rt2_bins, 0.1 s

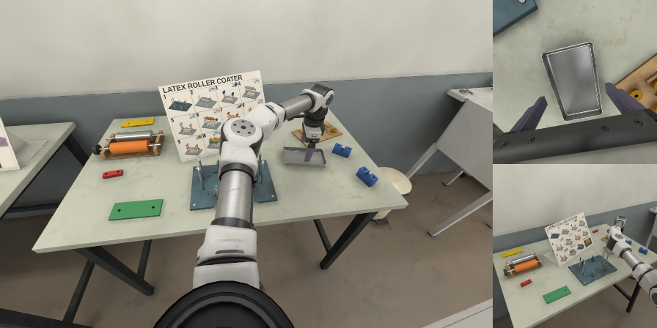R 769 -413 60, 0 0 -100, 94 -34 0, 110. Base. Head -15 45. Camera 248 -22 579, 68 -19 -71, -27 -96 0

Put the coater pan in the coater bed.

0 129 127 117 128 128 128 0 128 128 128 128 128
